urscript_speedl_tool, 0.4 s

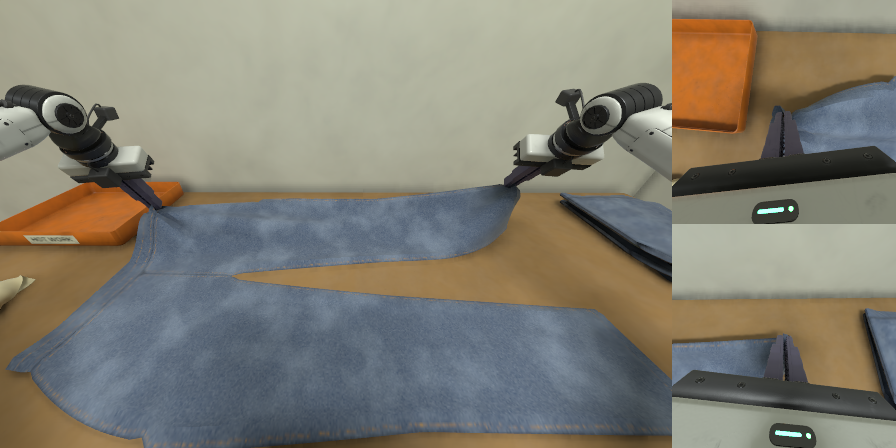R 464 247 548, 13 74 65, 98 1 -20, 4. L -465 285 498, -9 89 45, 98 0 21, 3. Base. Head 0 35. Camera 1200, 0 58 82, 100 0 0

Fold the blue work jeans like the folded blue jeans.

speedl(in_tool([-0.016, 0.020, -0.129, 0.00, 0.00, 0.00]), a=5) # right
rq_move(255) # right
speedl(in_tool([-0.030, -0.012, -0.085, 0.00, 0.00, 0.00]), a=5) # left
rq_move(250) # left
set_base([0.000, 0.000, 0.000])
set_head([0.00, 0.00])
